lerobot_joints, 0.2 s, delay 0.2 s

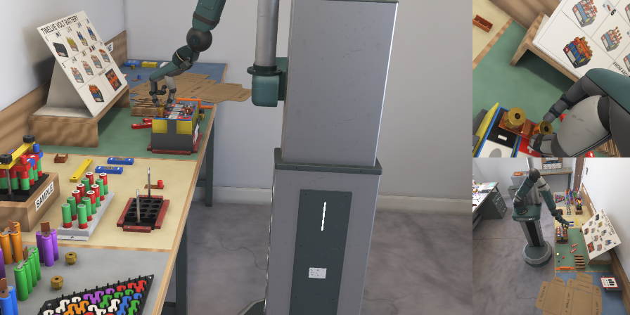R joints -74 35 125 -18 -1, 183 479 954, 1 0 -100, 27 96 1, 11, tips 17 28 124, 15 62 126, 7 45 69. Torso joints 746. Base. Camera -1415 192 1431, 93 3 -37, 5 -100 4
{"j1.pos": -73.9, "j2.pos": 35.4, "j3.pos": 125.3, "j4.pos": -18.1, "j5.pos": -0.8, "grip.pos": 11, "thumb_x.pos": 17.2, "thumb_y.pos": 27.8, "thumb_z.pos": 124.4, "index_x.pos": 15.5, "index_y.pos": 62.4, "index_z.pos": 125.8, "middle_x.pos": 6.7, "middle_y.pos": 44.8, "middle_z.pos": 69.3, "t1.pos": 746.1, "forward.pos": 0.0, "left.pos": 0.0, "turn_left.pos": 0.0}

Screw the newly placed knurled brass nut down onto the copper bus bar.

{"j1.pos": -73.8, "j2.pos": 35.4, "j3.pos": 125.3, "j4.pos": -18.1, "j5.pos": -0.8, "grip.pos": 10, "thumb_x.pos": 2.9, "thumb_y.pos": 29.9, "thumb_z.pos": 124.4, "index_x.pos": 28.0, "index_y.pos": 61.0, "index_z.pos": 125.8, "middle_x.pos": 6.7, "middle_y.pos": 44.8, "middle_z.pos": 69.3, "t1.pos": 746.1, "forward.pos": 0.0, "left.pos": 0.0, "turn_left.pos": 0.0}
